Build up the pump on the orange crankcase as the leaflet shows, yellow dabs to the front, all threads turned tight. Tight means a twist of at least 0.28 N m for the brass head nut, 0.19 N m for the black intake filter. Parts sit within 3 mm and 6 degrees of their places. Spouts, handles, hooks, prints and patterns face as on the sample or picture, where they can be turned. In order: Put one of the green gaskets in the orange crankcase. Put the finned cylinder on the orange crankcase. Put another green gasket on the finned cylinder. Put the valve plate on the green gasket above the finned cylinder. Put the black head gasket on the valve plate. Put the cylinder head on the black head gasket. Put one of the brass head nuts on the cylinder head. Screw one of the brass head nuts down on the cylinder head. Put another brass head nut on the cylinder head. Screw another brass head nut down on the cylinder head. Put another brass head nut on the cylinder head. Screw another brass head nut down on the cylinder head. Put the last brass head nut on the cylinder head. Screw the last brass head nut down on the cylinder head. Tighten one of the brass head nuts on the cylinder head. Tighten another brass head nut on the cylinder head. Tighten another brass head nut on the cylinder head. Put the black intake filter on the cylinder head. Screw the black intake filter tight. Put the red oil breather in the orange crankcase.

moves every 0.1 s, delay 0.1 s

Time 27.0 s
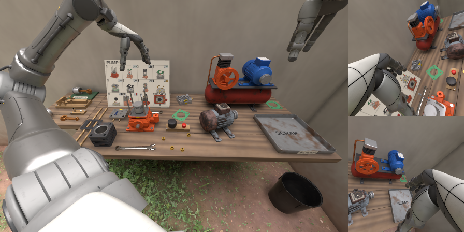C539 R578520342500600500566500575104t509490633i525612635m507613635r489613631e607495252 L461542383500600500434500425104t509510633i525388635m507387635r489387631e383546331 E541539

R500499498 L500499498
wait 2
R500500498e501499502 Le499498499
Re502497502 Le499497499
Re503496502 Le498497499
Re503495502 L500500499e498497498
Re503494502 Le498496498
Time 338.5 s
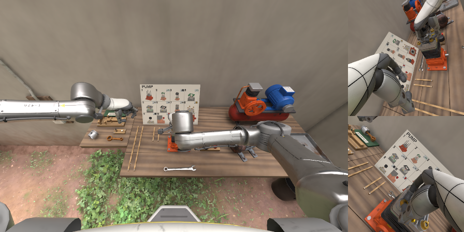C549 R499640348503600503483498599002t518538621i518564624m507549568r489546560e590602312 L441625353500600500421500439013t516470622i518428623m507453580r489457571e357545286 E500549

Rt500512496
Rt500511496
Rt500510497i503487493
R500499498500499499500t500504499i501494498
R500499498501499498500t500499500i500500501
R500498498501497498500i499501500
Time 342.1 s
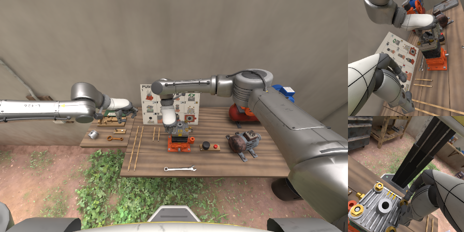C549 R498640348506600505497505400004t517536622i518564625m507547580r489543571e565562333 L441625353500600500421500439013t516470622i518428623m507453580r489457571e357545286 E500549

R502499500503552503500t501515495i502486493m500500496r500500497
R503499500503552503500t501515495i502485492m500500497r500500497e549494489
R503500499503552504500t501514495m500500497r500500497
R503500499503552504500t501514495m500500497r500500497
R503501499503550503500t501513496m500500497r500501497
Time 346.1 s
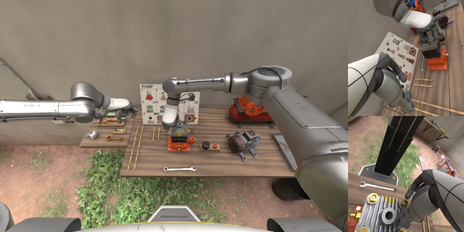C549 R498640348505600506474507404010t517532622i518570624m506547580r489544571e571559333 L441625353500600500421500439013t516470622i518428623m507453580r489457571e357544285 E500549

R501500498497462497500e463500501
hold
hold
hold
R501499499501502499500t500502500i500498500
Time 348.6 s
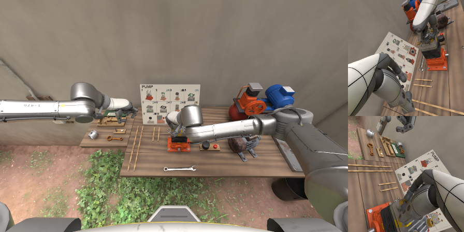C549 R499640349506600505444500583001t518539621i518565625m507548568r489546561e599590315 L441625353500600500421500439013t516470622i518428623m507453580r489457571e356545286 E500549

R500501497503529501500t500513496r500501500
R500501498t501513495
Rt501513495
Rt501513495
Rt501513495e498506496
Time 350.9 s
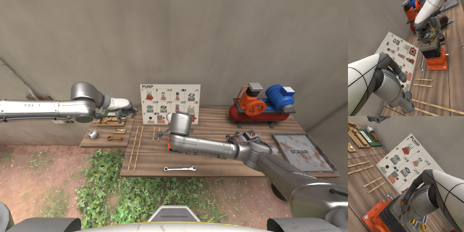C549 R499639348509599507465497594004t517537622i519566624m507549568r489547560e586617301 L441625354500600500421500439013t516470622i518428623m507453580r489457571e357545286 E500549

R502499500495443497500i499504500m500498508r500499505
R501499500495443498500i499501500m500498508r500499506
R500498500495443498500t500499500m500500506r500499506
R500497500494443497500t500499500m500501504r500499505
R500497500494443497500m500501503r500498504e482452532
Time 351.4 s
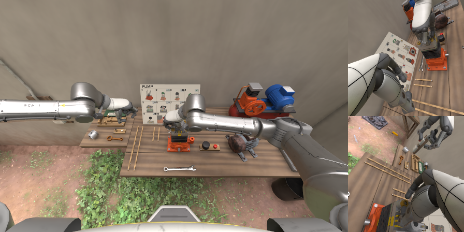C549 R498640348509599508403507522010t517532622i518570624m507546577r489545567e601592312 L441625354500600500421500439013t516470622i518428623m507453580r489457571e356545286 E500549

R499497500494443497500
R498498498494443497500
R499499498494442497500
R499500498494442496500
R499500498495442496500
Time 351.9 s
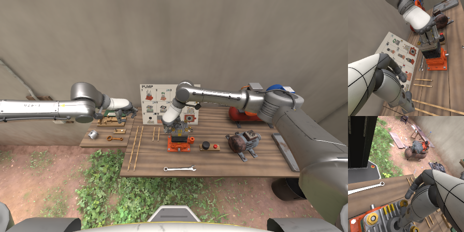C549 R498640348508599508429511430011t517532622i518570624m507547580r489543571e586575326 L441625353500600500421500439013t516470622i518428623m507453580r489457571e357545286 E500549

R499500497495443495500
R500501497495443495500e443488509
R501500497496451495500e452480508
R501499498498471497500
hold
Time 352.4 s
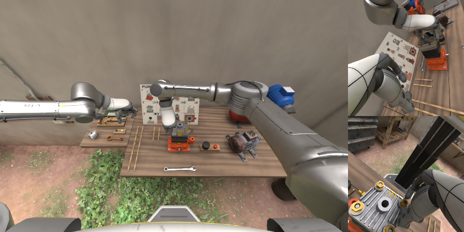C549 R498641348507600507518505402011t517532622i518570624m507547580r489543571e561570332 L441625353500600500421500439013t516470622i518428623m507453580r489457571e357545286 E500549

hold
hold
R501499500500503500500t500502500i500497500
R501499500501506500500t501505500i500495500
R501499499501509500500
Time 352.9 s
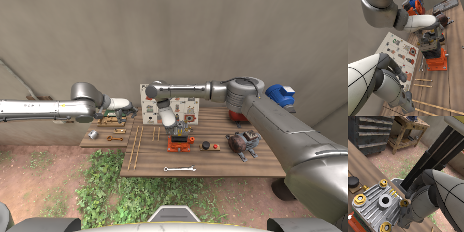C549 R498641348508599507526504403010t517532622i518569624m507547580r489543571e559568332 L441625353500600500421500439013t516470622i518428623m507453580r489457571e357545286 E500549

R502499499501513501500t501505500i501495500e507499500
R502499499502528502500t501504500i501495500
R502499500504544503500t500501500i500499500
R503500500505553504500t501505498i501494497m500500499r500500499e548507493
R503500500505556505500t501511496i502489494m500500496r500500497
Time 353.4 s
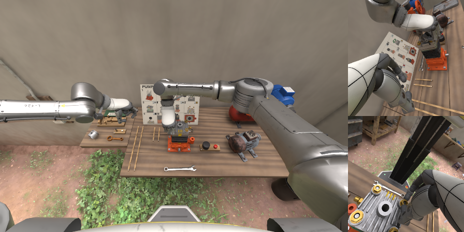C549 R498641348509599507486508401003t517536623i519565625m507547580r489543571e568569331 L441626353500600500421500439013t516470622i518428623m507453580r489457571e357545286 E500549

R503500500505556505500t501514494i502486492
R503499500504556505500t501514495m500500497r500500497e552505483
R503500499505556505500t501514495i503486493m500500497r500500497
R503500499505556505500t501513496i503485493m500500497r500500497
R503500498505555505500t501513496m500500497r500500497
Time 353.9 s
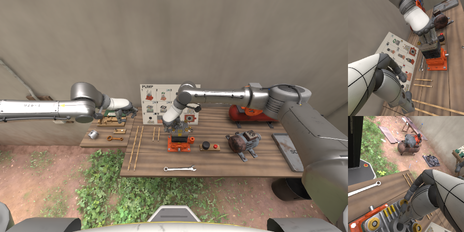C549 R498640349510599507410512458001t518538621i519564624m507547575r489543567e593571325 L441625353500600500421500439013t516470622i518428623m507453580r489457571e357545286 E500549

R502501497505555505500t501513496m500500497r500501497e524545472
R502501497505555505500t501512496m500500497r500501497
R501501497506556505500t501512496m500500497r500501497
R501501497506556504500t501512496i503484491m500501497r500501498
R500501497506556504500t501512496
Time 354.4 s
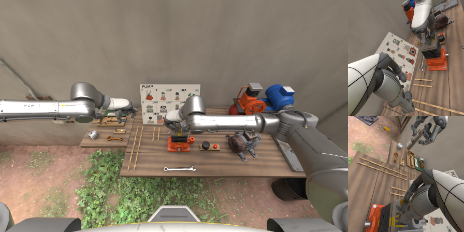C549 R499640349509599506414505551001t518539621i519565624m507548570r489544562e602591312 L441625353500600500421500439013t516470622i518428623m507453580r489457571e356544286 E500549

R500501497505556504500t501512496r500502499
R500500497505553504500t501512496
R499500497504535502500t501512496e465524494
Rt501512496
R500501498501503499500t501513496i501486493
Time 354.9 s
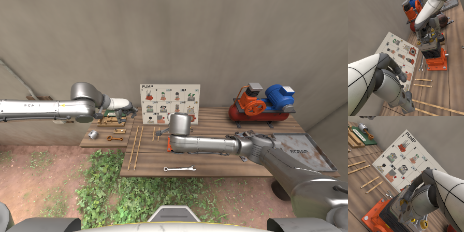C549 R499640349507600506484495599001t518539622i520563623m507549568r489547560e585613305 L441625354500600500421500439013t516470622i518428623m507453580r489457571e357545286 E500549

R501501498
hold
Rt501510496i502490495
R501501498500499499500t500503499i501496499
Rt500499500i501500500
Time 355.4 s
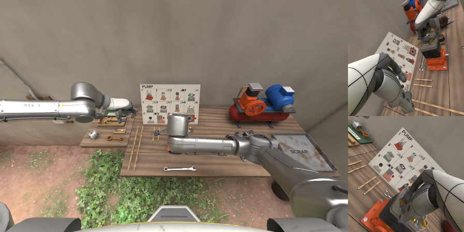C549 R499640348508599507487494599001t518538622i519563623m507549568r489547560e583613305 L441625354500600500421500439013t516470622i518428623m507453580r489457571e357545286 E500549

R501499498500496499500i500501500
R501497499500491499500t500499500
R501497499498474498500t500499500i500501499
R501498499496456497500t500497500i500503500
R502498500495445496500t499496500i499504500e545453514
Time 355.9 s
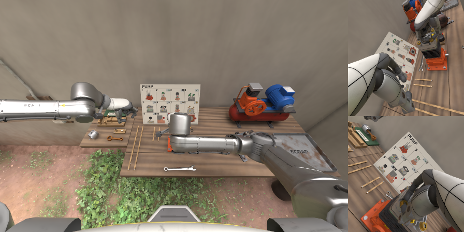C549 R499640348509599507470496595004t517537622i519565623m507549568r489547560e588610306 L441625354500600500421500439013t516470622i518428623m507453580r489457571e357545286 E500549

R501498500495443497500
R501498500494443497500m500500501r500499501
R500498500494443497500t500499500m500499506r500498505
R500497501494443498500t500499500r500499506
R500498501494443497500t500499500m500500506r500499506
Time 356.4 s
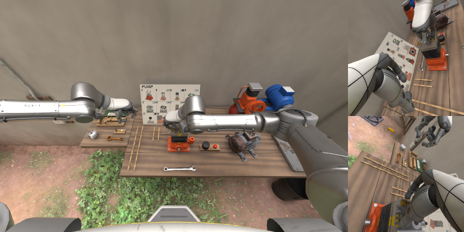C549 R499640348511599508404508528009t517533622i518569623m507548570r489545562e602584316 L441625354500600500421500439013t516470622i518428623m507453580r489457571e356545286 E500549

R500498500494443497500m499500506r500499506e467465526
R499497499494443497500m499499506
R498498498494443497500r500499503
R498499497494443496500m500500502
R499500497494442495500
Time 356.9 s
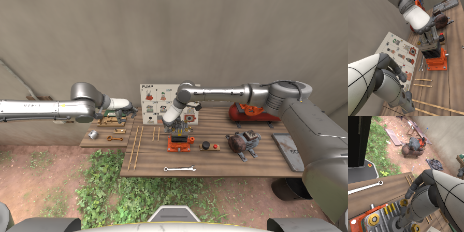C549 R499640349508599508425512435010t517532622i518569623m506547579r489544571e588567327 L441625353500600500421500439013t516470622i518428623m507453580r489457571e357545286 E500549

R500500497494442495500e438497512
R500500498495442495500
R500500498495446495500
R500500497497465496500
R501499498499485498500
